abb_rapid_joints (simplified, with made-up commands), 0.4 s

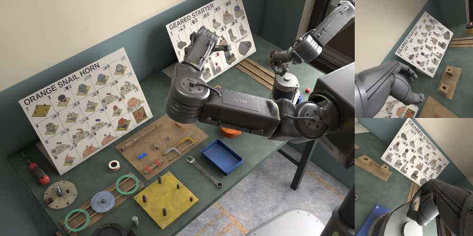R joints 109 27 -119 129 53 -76 112, 438 -51 182, 0 -2 -100, 100 -1 0, 0, tips 15 30 90, 15 48 92, 6 37 53, -8 35 48, -18 34 44. L joints 124 61 -124 114 79 -51 42, 532 239 271, 0 0 -100, -97 26 0, 37, tips 13 -14 105, 20 -64 105, 6 -64 106, -8 -34 55, -18 -32 50. Torso joints 767. Base. Camera -352 811 1164, 59 -32 -74, -49 -87 -1
T_ROB_R: MoveAbsJ [108.7,26.6,-118.6,129.2,52.9,-75.6,112.0], v10, fine, tool0;
T_ROB_R: g_MoveTo 0.5;
T_ROB_R: Set_thumb [14.7,29.8,89.7];
T_ROB_R: Set_index [15.2,48.2,92.4];
T_ROB_R: Set_middle [5.7,37.4,53.5];
T_ROB_R: Set_ring [-8.0,35.2,48.0];
T_ROB_R: Set_little [-18.0,34.1,43.7];
T_ROB_L: MoveAbsJ [124.3,60.6,-124.0,113.5,79.2,-50.7,42.4], v10, fine, tool0;
T_ROB_L: g_MoveTo 36.6;
T_ROB_L: Set_thumb [12.9,-14.4,104.6];
T_ROB_L: Set_index [19.6,-63.7,105.4];
T_ROB_L: Set_middle [5.6,-63.6,105.6];
T_ROB_L: Set_ring [-8.2,-33.8,55.4];
T_ROB_L: Set_little [-18.2,-32.4,50.0];
Set_torso [766.8];
Set_base [0.0,0.0,0.0];

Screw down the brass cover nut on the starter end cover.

T_ROB_R: MoveAbsJ [113.1,32.5,-124.7,130.1,48.7,-55.8,91.1], v80, fine, tool0;
T_ROB_R: g_MoveTo 4.4;
T_ROB_R: Set_thumb [14.7,26.7,89.8];
T_ROB_R: Set_index [15.1,51.5,92.6];
T_ROB_R: Set_middle [5.7,37.5,53.4];
T_ROB_R: Set_ring [-8.1,34.5,48.5];
T_ROB_R: Set_little [-17.7,34.0,44.0];
T_ROB_L: MoveAbsJ [124.2,60.6,-124.0,113.5,79.1,-50.6,42.5], v10, fine, tool0;
T_ROB_L: g_MoveTo 36.5;
T_ROB_L: Set_thumb [13.6,-14.5,104.6];
T_ROB_L: Set_index [19.5,-63.6,105.4];
T_ROB_L: Set_middle [5.6,-63.7,105.5];
T_ROB_L: Set_ring [-8.2,-33.9,54.9];
T_ROB_L: Set_little [-17.8,-32.4,49.4];
Set_base [-0.1,0.0,0.0];
